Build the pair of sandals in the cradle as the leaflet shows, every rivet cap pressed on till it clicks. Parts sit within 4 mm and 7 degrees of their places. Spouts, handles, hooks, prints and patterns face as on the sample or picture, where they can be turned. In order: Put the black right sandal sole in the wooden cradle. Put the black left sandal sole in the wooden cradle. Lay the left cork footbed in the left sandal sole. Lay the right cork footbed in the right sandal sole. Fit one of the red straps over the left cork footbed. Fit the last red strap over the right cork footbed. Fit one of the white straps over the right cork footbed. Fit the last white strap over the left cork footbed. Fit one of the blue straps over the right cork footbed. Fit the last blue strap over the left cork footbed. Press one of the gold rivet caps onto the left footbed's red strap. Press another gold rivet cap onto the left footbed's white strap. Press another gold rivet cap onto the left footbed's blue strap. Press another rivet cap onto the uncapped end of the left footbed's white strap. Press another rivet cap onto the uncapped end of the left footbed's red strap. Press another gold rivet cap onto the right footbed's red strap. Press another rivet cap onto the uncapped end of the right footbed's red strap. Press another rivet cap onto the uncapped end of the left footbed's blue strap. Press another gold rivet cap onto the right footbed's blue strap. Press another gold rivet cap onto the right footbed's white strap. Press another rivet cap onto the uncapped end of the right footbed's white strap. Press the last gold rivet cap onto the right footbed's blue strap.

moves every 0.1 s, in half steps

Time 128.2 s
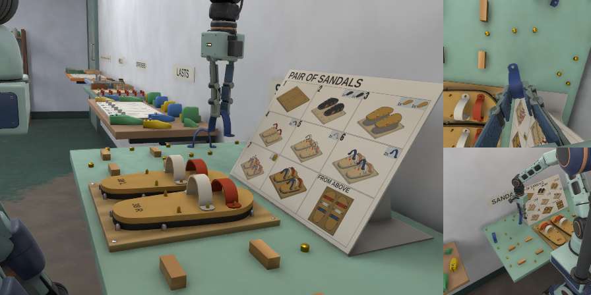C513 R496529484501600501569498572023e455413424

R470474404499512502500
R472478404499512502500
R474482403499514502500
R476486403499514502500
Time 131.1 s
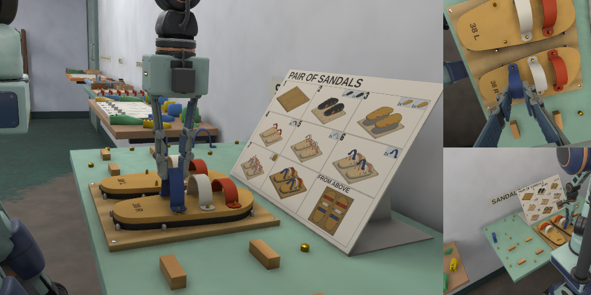C513 R479544403500600501591499542023e432400389

hold
R500502500
hold
hold
R500500500500500500512
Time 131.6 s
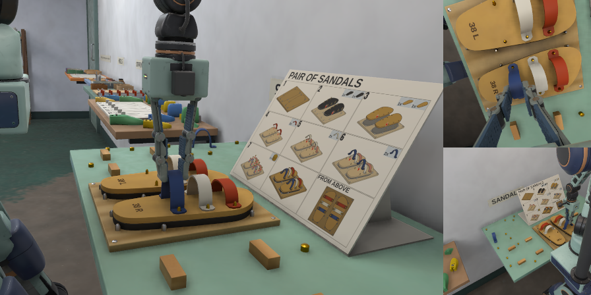C513 R478545403501600501591499542023e433401389

hold
hold
hold
R500492502
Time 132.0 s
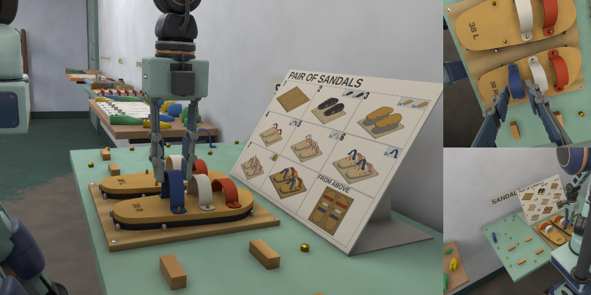C513 R478545403500600501591499542035e433401389

R500468506500502500500
R501456522500508500500
R502466557500522500500
R504484590500532502500
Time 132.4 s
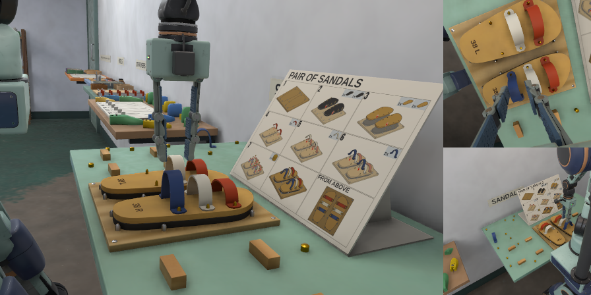C513 R479537412501600501595499531035e428397394

R503496602500536502500
R505502602500538500503
R504504600500538500500
R505506604500538500500
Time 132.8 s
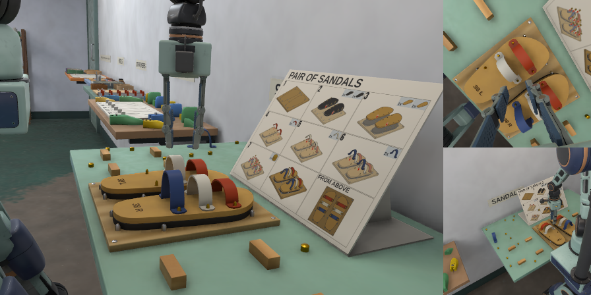C513 R480538435500600500600500503038e434397406

R505506602502538500500
R503506602502538500500
R503504600502538500500
R503504602500536500500
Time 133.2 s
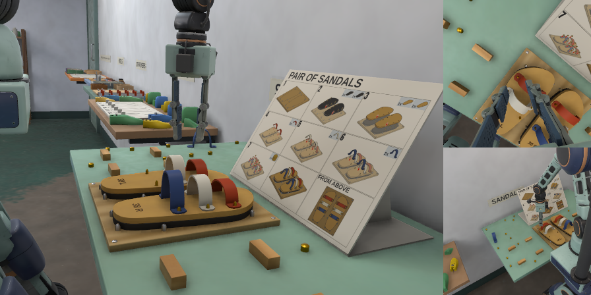C513 R480539457500600500597500474038e439400419

R505506602500536500500
R505506602502538500500e522522554
R504504600502538500500
R505504602502538500500
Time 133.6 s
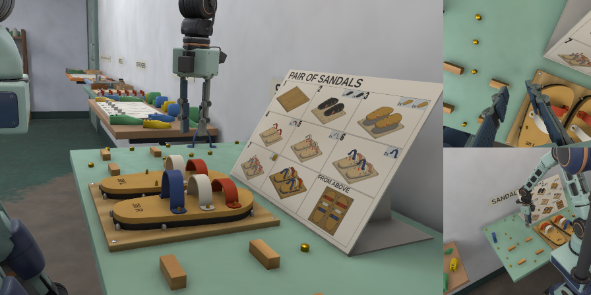C513 R482540480500600500585500448038e443404432

R503506602502538500500
R504506600500536500500
R505504602500536500500
R503504602501538498500
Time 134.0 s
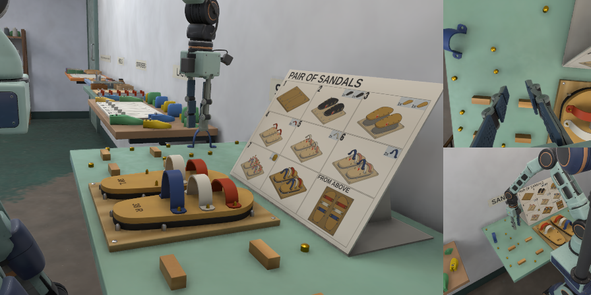C513 R482541503500600500567500426038e445411447

R503504602501538498500
R503504602502536500500
R504506600502536500500
R504506600501536498500
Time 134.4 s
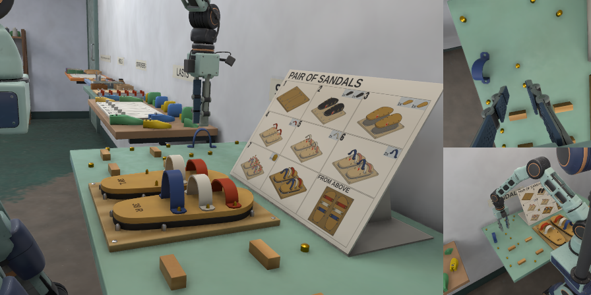C513 R483542525500600500544500410038e445420462

R504506600501536498500
R505506596500534500500
R504504581502530500500
R502502559501522498500
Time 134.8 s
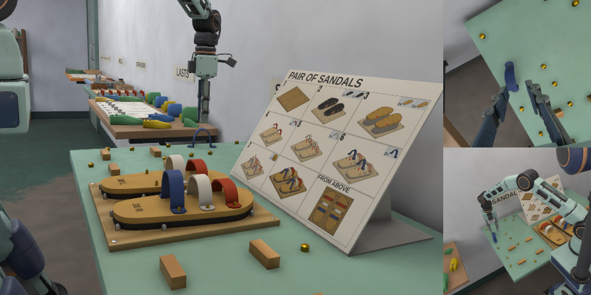C513 R484543545500600500521500402038e444433476

R501500529502510500500
R502500508502502500500
hold
hold
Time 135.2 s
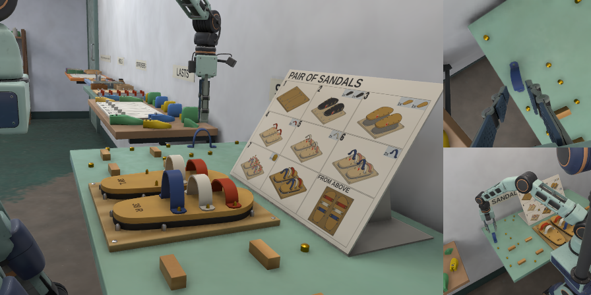C513 R484543547500600500518500402038e443436478

R502514500
R504528499
R501536498
R500536498
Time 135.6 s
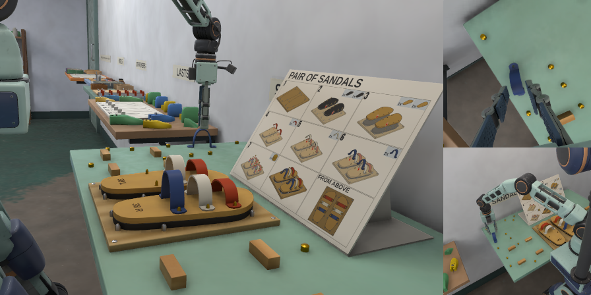C513 R484549547500600500518500402038e444438479

R500530500
R500522502
R500510500
R500502500
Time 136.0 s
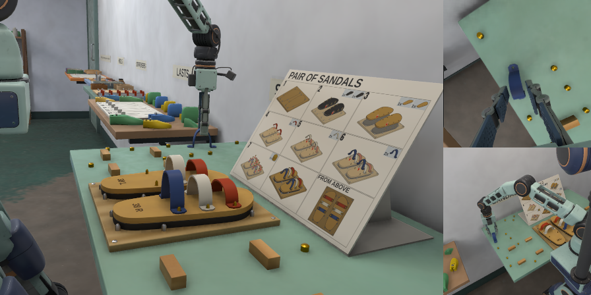C513 R484553547500600501518501402038e444441480

hold
R500500500500500500481
hold
hold
hold
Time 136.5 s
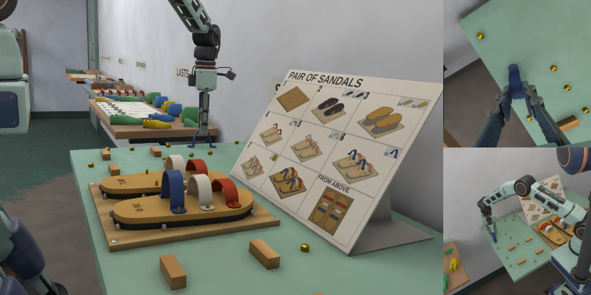C513 R484553547500600501518501402023e444441480

hold
hold
R499498496500502500495
R498484474500510500500
R496468450500518500500
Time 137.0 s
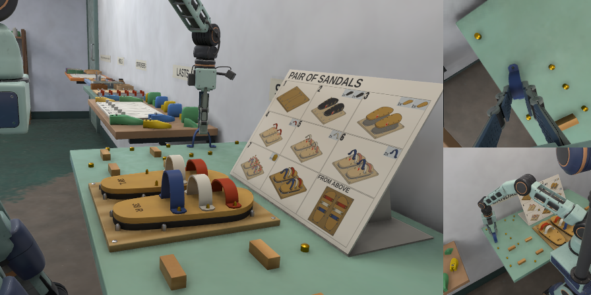C513 R484552544501600501515500401023e444438479

R492456428500524500500e494426450
R491450416500528500500
R490448412499530502500
R488450410499530502500
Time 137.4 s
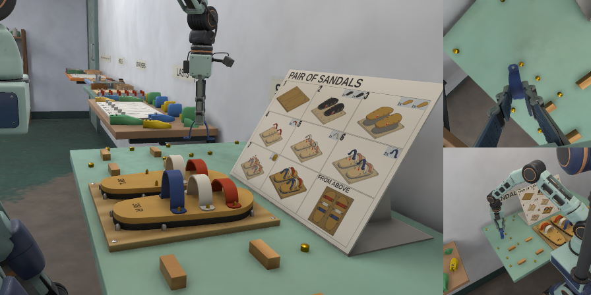C513 R482541527501600502494502400023e441421467

R487454406498530500500
R487456406498530500500
R487460406499532502500
R484464405499534502500
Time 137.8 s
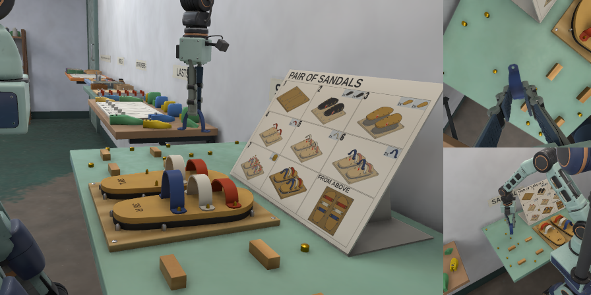C513 R479532506501600502471502404023e434406454

R481468402498534500500
R481472402498532500500
R481478402499534502500
R480482402499534502500
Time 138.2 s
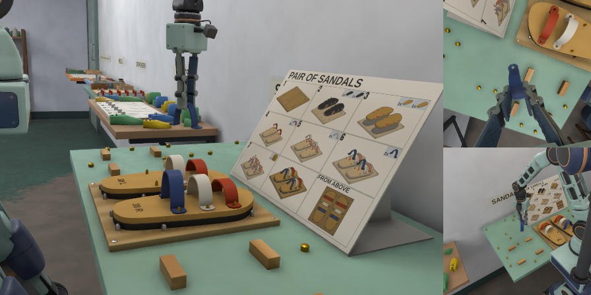C513 R475525484501600502447502415023e424396441

R479486400498534500500
R477488401498534500500
R477492401499534502500
R477498399499534502500
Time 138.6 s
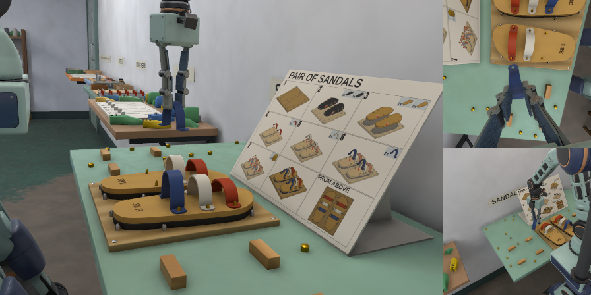C513 R470523462501600501427502432023e415391431

R475506401498534500500
R476518405498532500500
R479542417498528500500
R483564434498524500500
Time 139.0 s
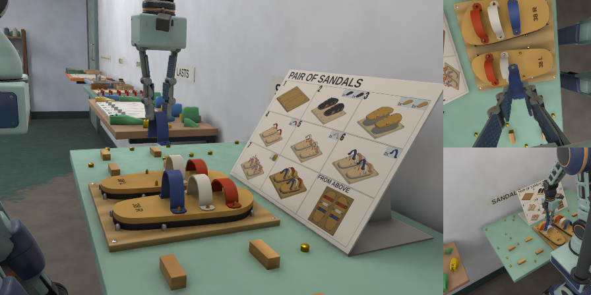C513 R465528441501600501413501452023e412389425

R492570459498514500500
R497560480498506500500
R499536494
hold
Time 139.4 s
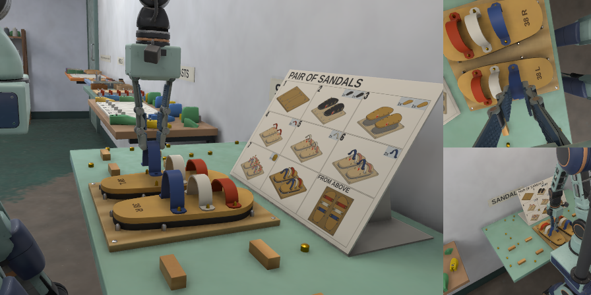C513 R464540435500600500409500458023e423393428

hold
hold
R500500500
R500504498
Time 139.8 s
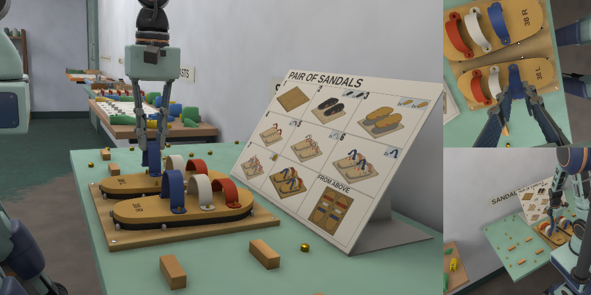C513 R464540435501600500409500458023e422393428

R500510498498498499500
R501512498
R500510500
R500510500
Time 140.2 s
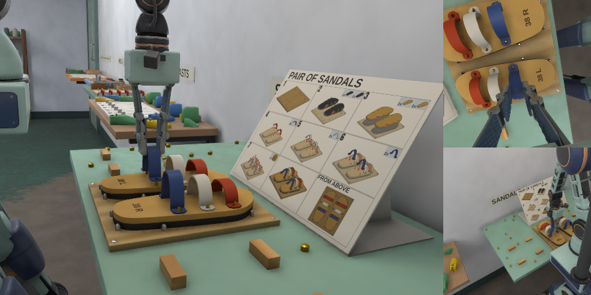C513 R464543435501600499410501457023e425394429

R500510500
R500510500
R500510500
R500506500
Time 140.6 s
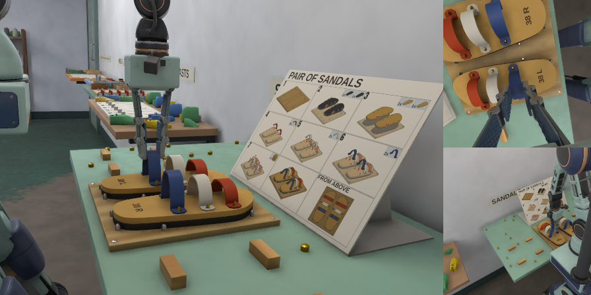C513 R464545435501600499410500457023e427395430

R500502500
hold
hold
R500500500500500500512
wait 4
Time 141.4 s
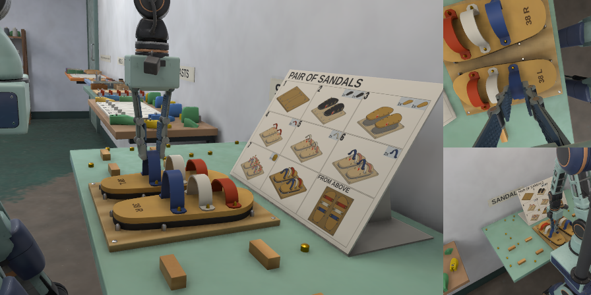C513 R464545435501600499410501457025e427395430

hold
hold
hold
R500488500
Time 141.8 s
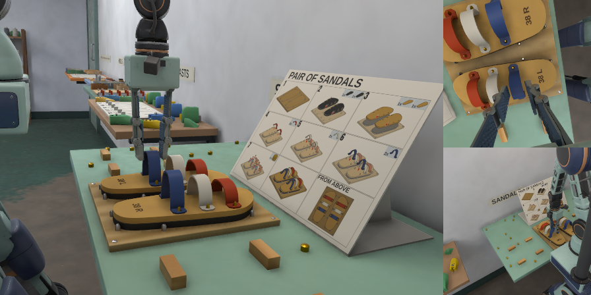C513 R464545435501600499410501457035e427395430

R499466502
R498462525
R497482563
R498502589
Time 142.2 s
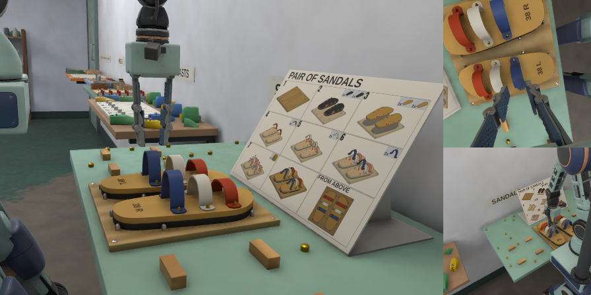C513 R463539441501600499410501457035e421393431

R497514596
R498518598502502500489
R496520598
R496522598
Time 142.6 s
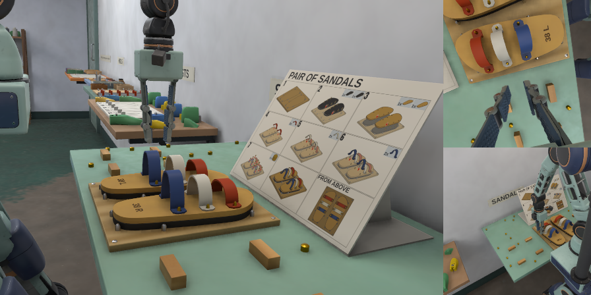C513 R462543463501600499409501458025e423397443

R497522596
R497522596
R495522596e512530548
R495524596e512532548
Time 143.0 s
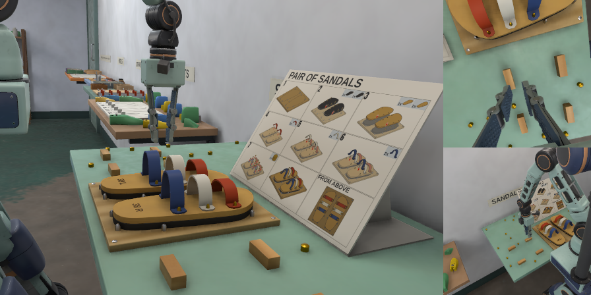C513 R461548485501600499409500458024e425403456

R499526593e507536554
R498532581502500501500e507538552
R496538559
R498532533
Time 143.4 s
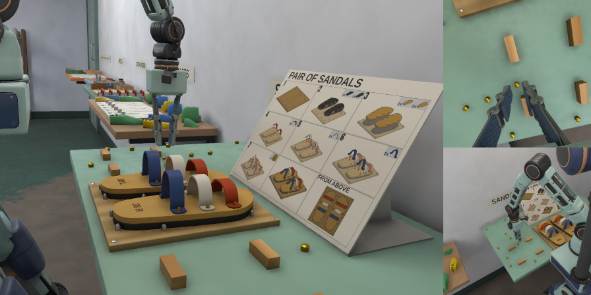C513 R461555502500600499409500458024e427412467

hold
R500502502
hold
hold
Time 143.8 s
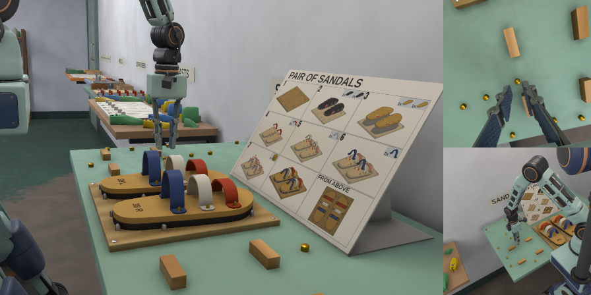C513 R461557504500600500409500458024e428413469

R500510498
R497522497502500500500
R497528497
R500526498
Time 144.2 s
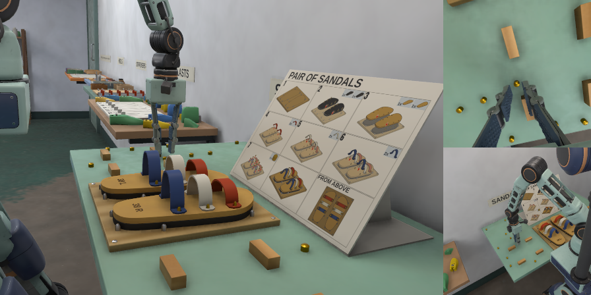C513 R460561503500600501409501458024e429415470

R500522500
R500516500
R500508500
R500502500
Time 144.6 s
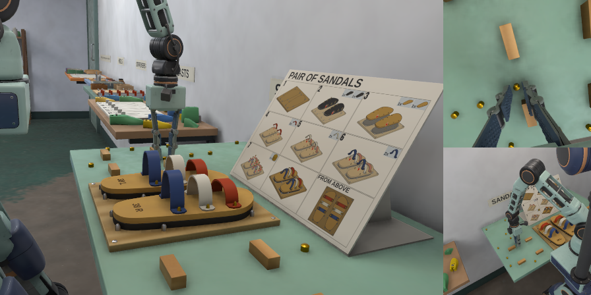C513 R460564503500600501409501458024e431418472

R500500500500500500476
hold
hold
hold
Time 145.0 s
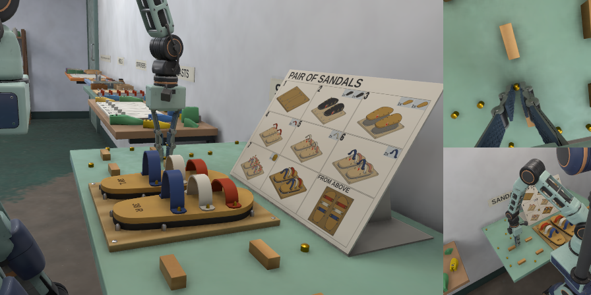C513 R460564503500600501409501458012e431418472

hold
hold
R500496498
R504472493
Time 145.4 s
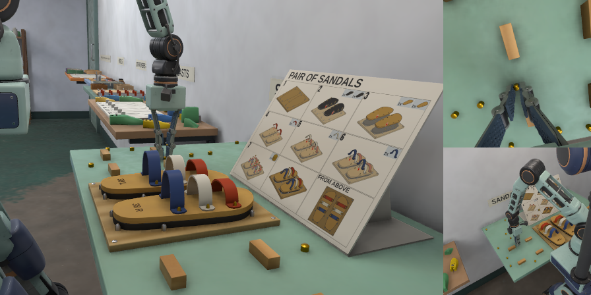C513 R460564503500600501409501458012e430417472

R510448481
R518440458
R529446435
R537462418
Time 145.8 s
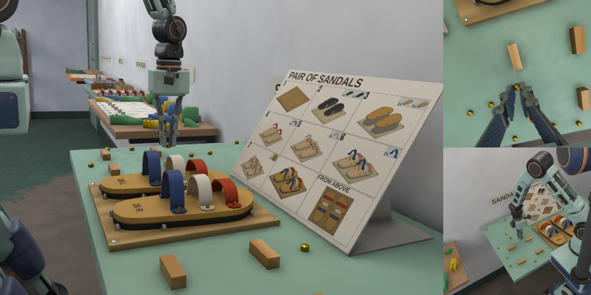C513 R464552495501600501409501458012e429408462

R539476410
R539484410
R541488409
R541494409
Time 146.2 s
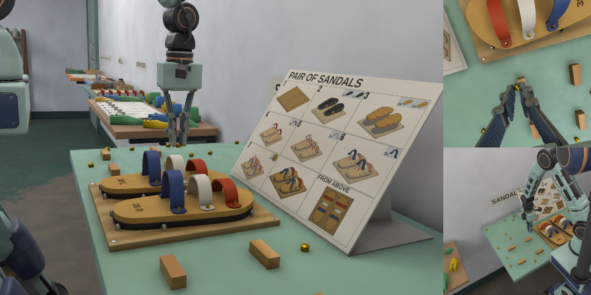C513 R473548475500600501409501458012e433404450

R538498412
R531510428
R522522449
R512518474
